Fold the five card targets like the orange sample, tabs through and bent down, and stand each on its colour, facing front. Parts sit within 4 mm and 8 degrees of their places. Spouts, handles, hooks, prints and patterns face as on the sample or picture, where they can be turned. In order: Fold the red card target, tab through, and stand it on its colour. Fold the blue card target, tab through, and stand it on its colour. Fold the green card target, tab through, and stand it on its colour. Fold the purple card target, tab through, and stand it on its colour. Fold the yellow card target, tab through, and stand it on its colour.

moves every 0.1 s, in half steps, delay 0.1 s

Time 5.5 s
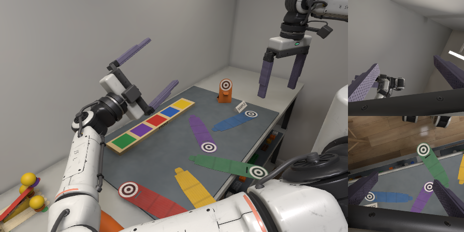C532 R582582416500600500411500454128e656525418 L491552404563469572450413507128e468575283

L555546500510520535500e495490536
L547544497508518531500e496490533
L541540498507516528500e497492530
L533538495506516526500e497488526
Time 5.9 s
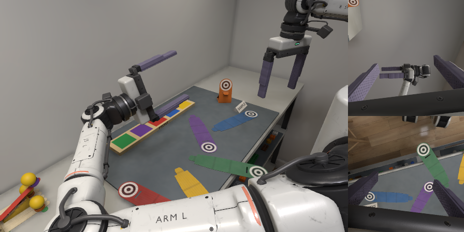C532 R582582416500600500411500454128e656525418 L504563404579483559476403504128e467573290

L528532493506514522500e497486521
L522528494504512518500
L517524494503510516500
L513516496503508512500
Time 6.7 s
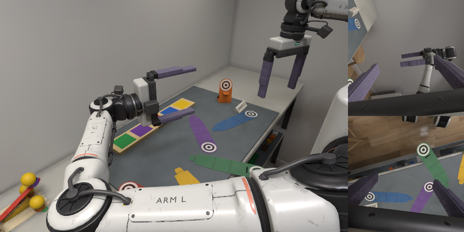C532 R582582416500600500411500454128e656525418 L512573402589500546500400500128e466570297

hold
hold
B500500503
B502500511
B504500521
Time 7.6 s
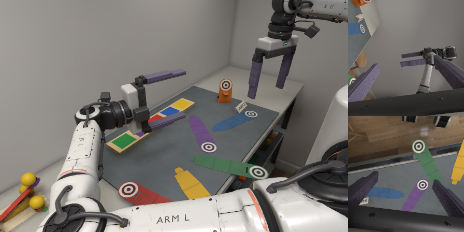C532 R571582416500600500416500446128e645525424 L502573395584500554500400500128e467570286

L497500499 B510501565
B511501571
R499500498 B511501575
L500500500 B511501577
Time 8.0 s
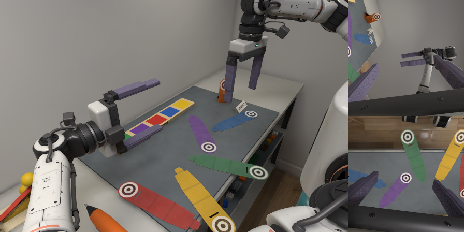C532 R548582411500600500428500431128e618525434 L484573377572500570500400500128e472570263

B512501577
B512500577
B511500575
B511501572
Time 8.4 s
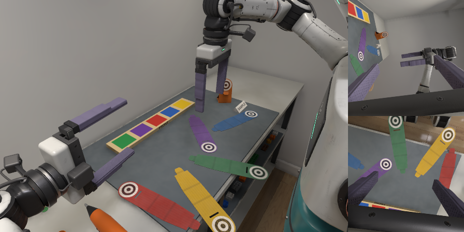C532 R522582399500600500447500415128e585525439 L469573351553500585500400500128e483570238

B510501567
B509501561
B508500553
B507500545
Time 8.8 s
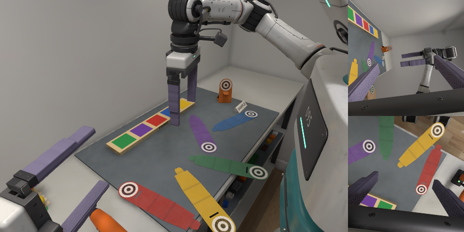C532 R502582384500600500465500406128e556525436 L460573326534500594500400500128e498570219

R501500502 L501500502 B506500536
L501500502 B504500525
R501500502 B502500515
R502500504 L500500504
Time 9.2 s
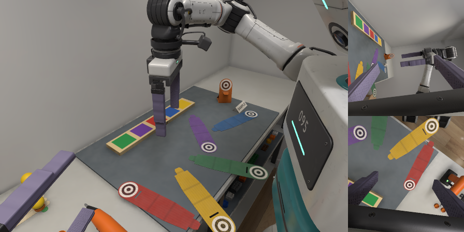C532 R493582375500600500476500403128e540525432 L457573312523500597500400500128e507570210

hold
hold
hold
hold
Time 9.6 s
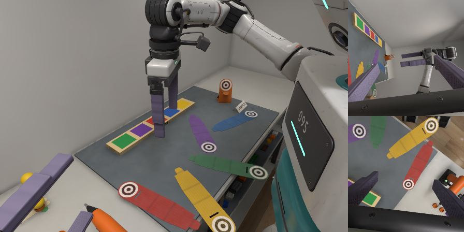C532 R492582374500600500477500403128e539525432 L457573312522500597500400500128e508570209

R498510496500502500460
R498524492500504500460
R495546485500508500460
R493566477500512500500
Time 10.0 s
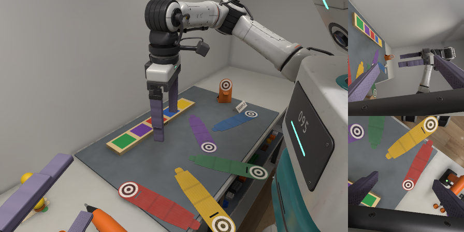C532 R492585373500600500475500403128e538526432 L457573312522500597500400500128e508570209

R490584469500514500500
R488596466500516500475e471528481
R489604463498518501500e469532477
R488606461499520503500e466544474
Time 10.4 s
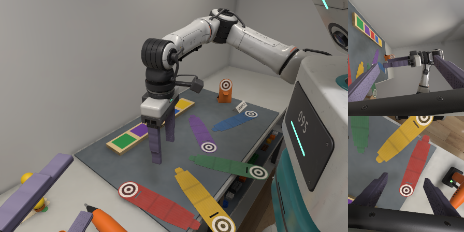C532 R489605366501600500464501407084e532532429 L457573312522500597500400500128e508570209

R489604463499518503500e466546472
R490598469498516501500
R493584477500512500500
R495568485500508500500
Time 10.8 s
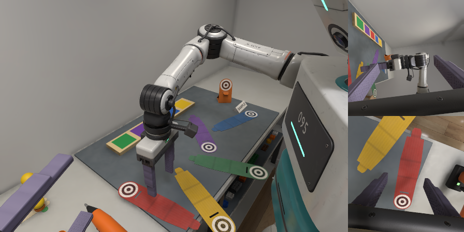C532 R487627359500600500452500413084e525542423 L457573311522500597500400500128e508570209

R497546490
R498526496
R500510500
hold
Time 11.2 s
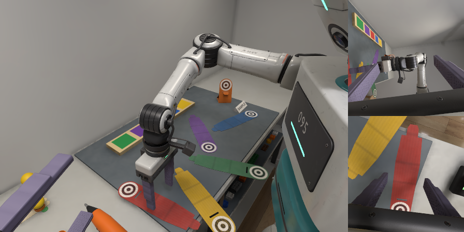C532 R486636357500600500449500414084e522548420 L457573312522500597500400500128e508570209

R500500500
hold
R500502500
R500514500
R500530500500502500500
R500544500
